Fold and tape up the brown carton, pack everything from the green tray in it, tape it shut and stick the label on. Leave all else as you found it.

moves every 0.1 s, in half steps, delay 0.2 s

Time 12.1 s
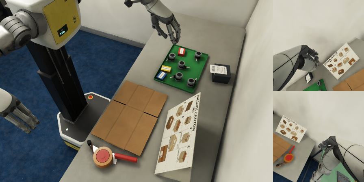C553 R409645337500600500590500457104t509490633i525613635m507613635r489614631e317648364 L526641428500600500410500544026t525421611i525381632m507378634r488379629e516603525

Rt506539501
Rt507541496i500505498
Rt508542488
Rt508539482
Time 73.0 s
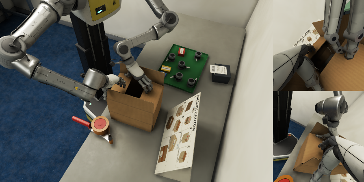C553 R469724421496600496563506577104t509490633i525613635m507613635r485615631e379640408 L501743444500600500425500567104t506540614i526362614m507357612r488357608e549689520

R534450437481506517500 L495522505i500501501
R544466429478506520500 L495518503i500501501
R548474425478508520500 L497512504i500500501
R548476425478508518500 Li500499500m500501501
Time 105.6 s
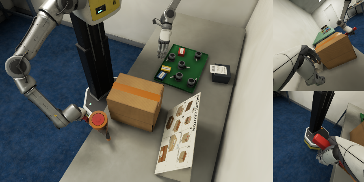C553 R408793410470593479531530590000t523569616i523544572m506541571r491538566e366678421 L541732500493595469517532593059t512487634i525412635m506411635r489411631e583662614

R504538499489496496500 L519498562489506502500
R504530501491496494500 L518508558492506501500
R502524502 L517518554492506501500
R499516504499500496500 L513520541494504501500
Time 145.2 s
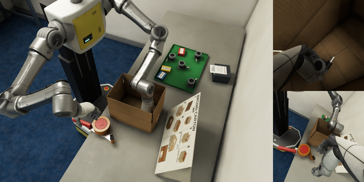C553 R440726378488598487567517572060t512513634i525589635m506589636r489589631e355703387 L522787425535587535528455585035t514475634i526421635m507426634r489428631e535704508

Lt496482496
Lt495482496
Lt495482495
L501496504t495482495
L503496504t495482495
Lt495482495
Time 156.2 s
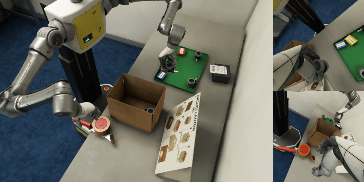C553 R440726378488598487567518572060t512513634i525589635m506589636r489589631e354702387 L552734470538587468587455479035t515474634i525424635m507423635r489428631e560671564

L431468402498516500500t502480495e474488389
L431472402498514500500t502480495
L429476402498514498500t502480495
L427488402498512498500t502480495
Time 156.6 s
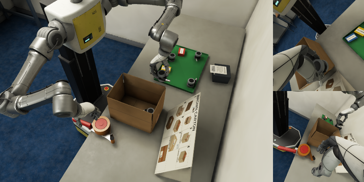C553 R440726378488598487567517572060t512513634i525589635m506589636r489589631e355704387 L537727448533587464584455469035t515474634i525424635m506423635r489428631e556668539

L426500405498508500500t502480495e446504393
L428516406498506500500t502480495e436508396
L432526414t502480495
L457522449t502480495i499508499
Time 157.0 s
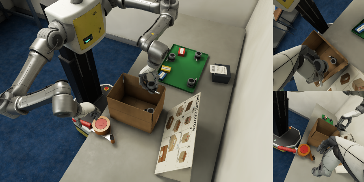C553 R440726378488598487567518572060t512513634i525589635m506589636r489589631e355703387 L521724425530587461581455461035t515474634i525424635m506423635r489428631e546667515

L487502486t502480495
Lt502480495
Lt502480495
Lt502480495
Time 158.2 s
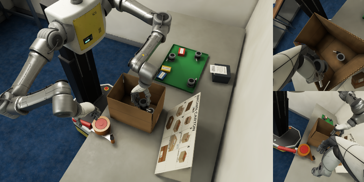C553 R440726378488598487567517572060t512513634i525589635m506589636r489589631e355704387 L512747413529587460580455461035t515474634i525424635m506423635r489428631e537681503

L499598504t502480495e480558492
L499588504t502480495e478554492
L499570504t502480495m500508498
L498554502t502480495
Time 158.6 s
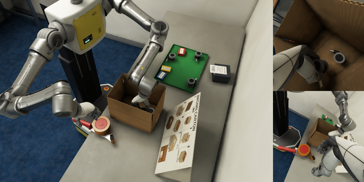C553 R440726378488598487567517572060t512513634i525589635m506589636r489589631e355704387 L512770413529587460580455461035t515474634i525424635m506423635r489428631e534693502

L499542504t502480495
L499532504t502480495
L499526504t502480495
L498518502t502480495
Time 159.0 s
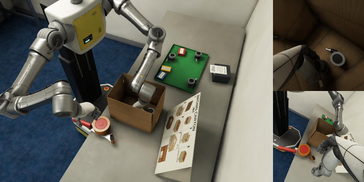C553 R440726378488598487567517572060t512513634i525589635m506589636r489589631e355704387 L512783413529587460580455461035t515474634i525424635m506423635r489428631e531702501

L500506502t502480495
Lt502480495
Lt502480495
L499498504t502480495
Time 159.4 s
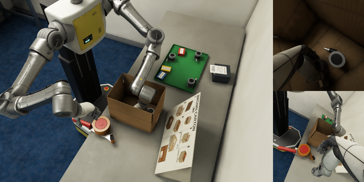C553 R440726378488598487567517572060t512513634i525589635m506589636r489589631e355704387 L512788413529587460580455461035t515474634i525424635m506423635r489428631e529705501

Lt502480495
Lt502480495
L499496506t502480495
Lt502480495
L501498504t502480495
Lt502480495
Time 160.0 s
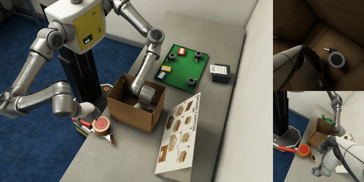C553 R440726378488598487567517572060t512513634i525589635m506589636r489589631e355704387 L512788413529587460580455461035t515474634i525424635m506423635r489428631e529705501

Lt502480495
Lt501485496i499506499m500506498
Lt500495499i500502500m500502500
Lt500501500i500499500m500499500
Lr500499500
Li500499500m500499500r500498500
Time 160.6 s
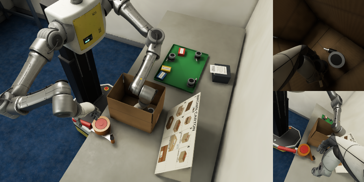C553 R440726378488598487567517572060t512513634i525589635m506589636r489589631e355704387 L512788413529587460580455461036t514475634i525424635m507423635r489428631e529705502

Lt500500499i500499500m500499500r500498500
Lt500502500i500497500m500497500r500496500
Lt499507500i500493500m500493500r500492500
Lt498511500i499489500m500489500r500486500
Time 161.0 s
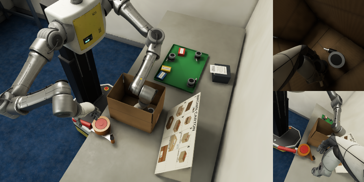C553 R440726378488598487567517572060t512513634i525589635m506589636r489589631e355704387 L512788413529587460580455461039t514477634i525422635m507421635r489427631e529705502

Lt498512500i499488500m500488500r500486500
Lt498510500i500485500m500490500r500486500
Lt499507500i500484500r500491500
Li500483499
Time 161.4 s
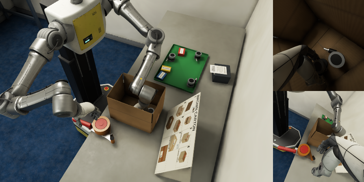C553 R440726378488598487567517572060t512513634i525589635m506589636r489589631e355703387 L512788413530587460580455461060t512487634i524414635m507410635r489413632e529705502

Li501483499
Li501483499
Li502485499
Li500504500
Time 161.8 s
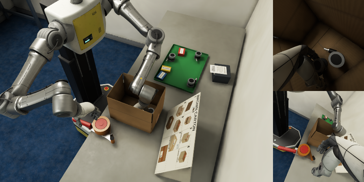C553 R440726378488598487567517572060t512513634i525589635m506589636r489589631e355704387 L512787413529587460580455461072t511494634i524407635m507404635r489404632e530704501

L499494504i500510501
Li500509501
L499494504
L500488502
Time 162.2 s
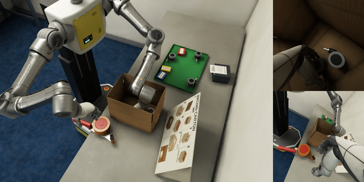C553 R440726378488598487567517572060t512513634i525589635m506589636r489589631e355704387 L512788413529587460580455461077t511495634i525399635m507404635r489404632e530705502

L500466502
L498440502
L498412502e518446498
L499390504
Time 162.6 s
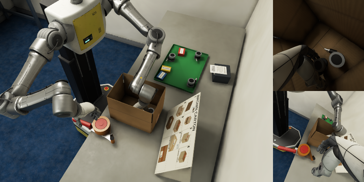C553 R440726378488598487567517572060t512513634i525589635m506589636r489589631e355704387 L512784413530587460580455461075t511495634i525404635m507404635r489404632e531703502

L501376504
L503370504
L513372514502502500500e515424505
L529382531504504499500e522428518
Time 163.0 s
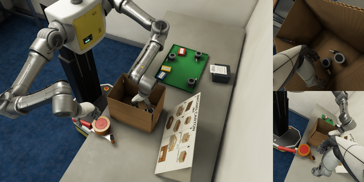C553 R440726378488598487567517572060t512513634i525589635m506589636r489589631e355704387 L512762413530587460580454461075t511495634i525404635m507404635r489404632e536690503

L552404555504506497500e537442544
L573428577504508497500e546458564
L585444589504510497500e547468574
L590456594505510497500e542470579
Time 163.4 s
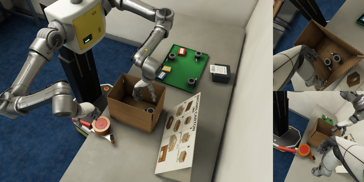C553 R440726378488599488567517572060t512513634i525589635m506589636r489589631e355704387 L518738420530587460578454458075t511495634i525404635m507404635r489404632e543675510

L590468594505510497500
L588478594507512496500
L591490596507512496500
L591512596507512496500e522500581
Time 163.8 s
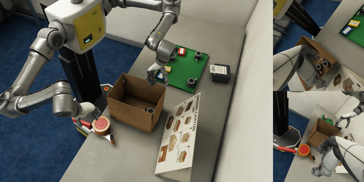C553 R440726378488598487567517572060t512513634i525589635m506589636r489589631e355704387 L537728439529587460573453451075t511495634i525404635m507404635r489404632e553668529

L587540589507512496500e517516566
L587562578507512495500e513526553
L588574570505512495500
L587574566505512495500
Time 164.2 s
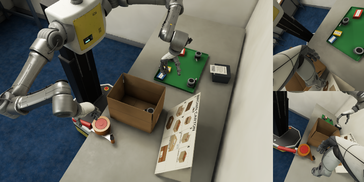C553 R440726378488598487567517572060t512513634i525589635m506589636r489589631e355704387 L557730458527588461567454442075t511495634i525404635m507404635r489404632e558668546

L589574566505512495500
L590574563505510495500
L588578564505510495500
L583582559503510495500e498538513
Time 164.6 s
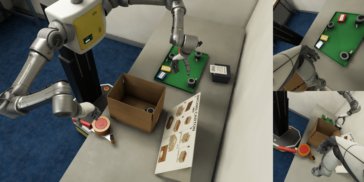C553 R440726378488598487567517572060t512513634i525589635m506589636r489589631e355704387 L573745471526588462560454435075t511495634i525404635m507404635r489404632e560676556

L571594551503508495500e497544496
L557598542503506495500
L531562524501504496500
L508522509
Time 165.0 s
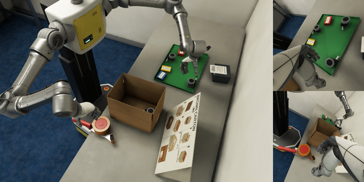C553 R440726378488598487567517572060t512513634i525589635m506589636r489589631e355704387 L594765485525589463554455429075t511495634i525404635m507404635r489404632e559685560

hold
L498498502
L500504502500500500500
L501532504
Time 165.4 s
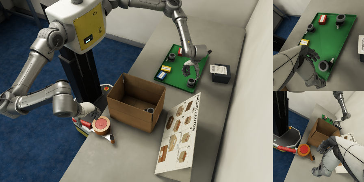C553 R440726378488598487567517572060t512513634i525589635m506589636r489589631e355704387 L598773488526589463551454427075t511495634i525404635m507404635r489404632e559689559

L500562508
L499564506
L499554504
L498542502
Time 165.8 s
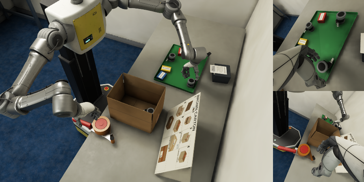C553 R440726378488598487567517572060t512513634i525589635m506589636r489589631e355704387 L598778488526589463552455427075t511495634i525404635m507404635r489404632e558693558

L496532503
L498516502
hold
hold
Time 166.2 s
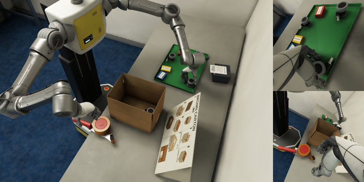C553 R440726378488598487567517572060t512513634i525589635m506589636r489589631e355704387 L598791488526589463552455427075t511495634i525404635m507404635r489404632e557700556

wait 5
Lt501496500i500503500m500504500r500503500
Lt501492500i500507500m500507500r500506500
Lt502490500i500509500m500510500r500509500
Lt502489500i500510500m500510500r500510500
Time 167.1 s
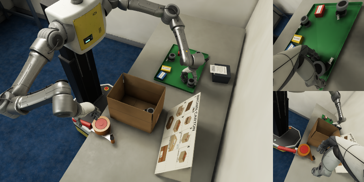C553 R440726378488598487567517572060t512513634i525589635m506589636r489589631e355704387 L598791488526589463552455427073t511494634i525404635m507405635r489404632e556700556

Lt502489501i500510500m500510500r500511500
Lt500502500i500511500m500500499r500511500
Lt500494499i499503499m500502499r500503500
Lt501484498i499505499m500504499
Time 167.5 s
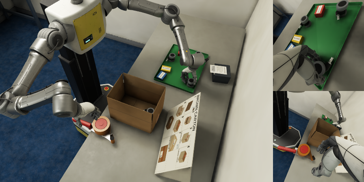C553 R440726378488598487567517572060t512513634i525589635m506589636r489589631e355704387 L598791488526589463552455427054t513484634i525415636m507414636r489417632e556700556

Lt502475496i499508498m500506499
Lt501479497
L498488502t501481496i499515497m500510498r500502500
L498466502t501482497i499515498r500503500
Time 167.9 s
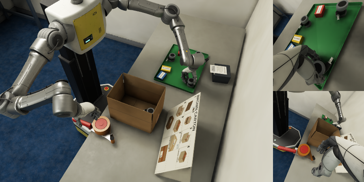C553 R440726378488598487567517572060t512513634i525589635m506589636r489589631e355704387 L598791488526589463552455427048t514480634i525416635m507416635r489420632e556700555

L498442500t500483497m500512498r500504500e509464504
L496422501t500484497i499513498m500505500r500504500
L479406496t500483496i499516497r500504500
L454398487t500482496r500503500
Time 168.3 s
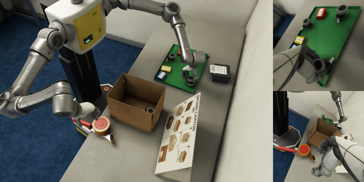C553 R440726378488598487567517572060t512513634i525589635m506589636r489589631e355704387 L598785488526589463552455427036t515474633i525420635m507424634r489423632e558696557

L433400479t500482495
L417410472t500481495i498515497e504452499
L405420466t500481495e502458489
L401426465500502502500t499482495e502460479
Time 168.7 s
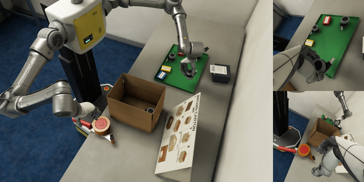C553 R440726378488598487567517572060t512513634i525589635m506589636r489589631e355704387 L589764485527589463551454428036t514475634i526421635m507425634r489427632e560684562

L400432461500504502500t499482496
L402434457500504502500t499482496
L400434449500506502500t499482496
L401438444t499482495
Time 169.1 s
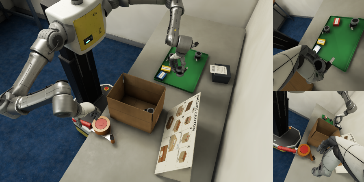C553 R440726378488598487567517572060t512513634i525589635m506589636r489589631e355704386 L571750478527589462551454427036t515475633i526420635m507425634r489427632e560675560

L406442439500504502500t499482495m500503499
L409444433500506502500t499482495e481470416
L408450427t498482495
L407458425498502500500t498482495
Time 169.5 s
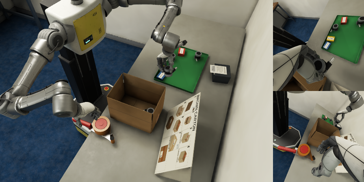C553 R440726378488598487567517572060t512513634i525589635m506589636r489589631e355704386 L547735465525589462548455425036t514475634i526420635m507425634r489427632e558669547

L404472427t498482495
L399484433t498482495
L392498440t498482495e453498409
L390512449t498482495e450502414
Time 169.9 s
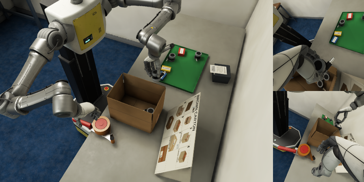C553 R440726378488598487567517572060t512513634i525589635m506589636r489589631e355704387 L530726450524589461547455424036t514475633i526420635m507425634r489427632e552664527

L414514466t498482496
L459508488t497482496
Lt497482495
Lt497482495
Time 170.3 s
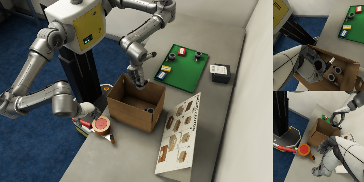C553 R440726378488598487567518572060t512513634i525589635m506589636r489589631e355704387 L507727437524589462547455424036t514475633i526420635m507425634r489427632e542665510

Lt497482495
Lt497482495
L498504502t497482495
L499542504t497482495
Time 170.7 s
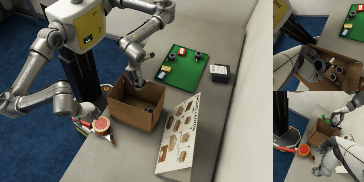C553 R441726378488598487567518572060t512513634i525589635m506589636r489589631e355704387 L504728436524589461547455424036t514475633i526421635m507425634r489427632e542665510

L501584504500502500500t497482495
L501604504t496482495
L499604504t496482495
L499604504t496482495e490564492
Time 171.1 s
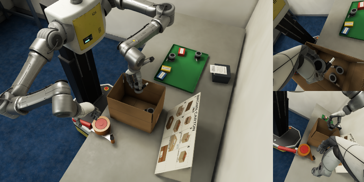C553 R440726378488598487567517572060t512513634i525589635m506589636r489589631e355704387 L504738436523589461546455424036t514475633i526421635m507425634r489427632e542671509

L497604505t496482495e488558492
L499600504t496482495e487562495
L499594504t496482495e485562495
L501580504t496482495
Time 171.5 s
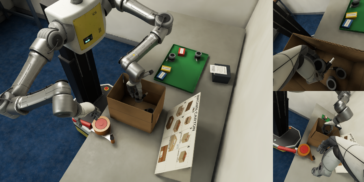C553 R440726378488598487567517572060t512513634i525589635m506589636r489589631e355704387 L504758436523589461546455424036t514475633i526421635m507425634r489427632e540685508

L499566504t496482495
L499550504t495482495
L499538504t495482495
L498528502t495482495
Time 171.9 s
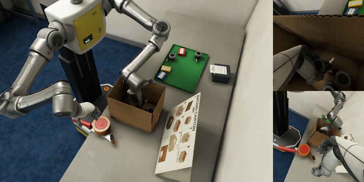C553 R440726378488598487567517572060t512513634i525589635m506589636r489589631e355704387 L504780436523589461546455424036t514475633i526421635m507425634r489427632e538697507

L501524504t495482495
L501514504t495482495
Lt495482495
Lt495482495
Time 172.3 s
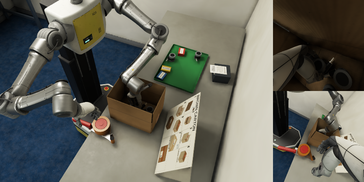C553 R440726378488598487567517572060t512513634i525589635m506589636r489589631e355704387 L504788436523589461546455424036t514475633i526421635m507425634r489427632e536702507

Lt494482495
Lt496487497i499511498
Lt498495499i500504499m500501499
Lt500501500i500499500m500499500
Lr500499500
Li500499500m500499500r500498500
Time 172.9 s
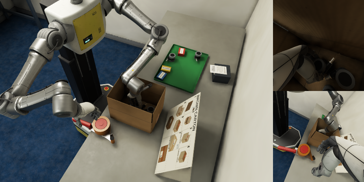C553 R440726378488598487567517572060t512513634i525589635m506589636r489589631e355704387 L504788436523589461546455424037t514475634i526420635m507425634r489427632e536702508

Lt500501500m500499500r500498500
Lt500503500i500498500m500497500r500496500
Lt499507500i499494500m500492501r500492500
Lt498511500i499490500m500489501r500487500
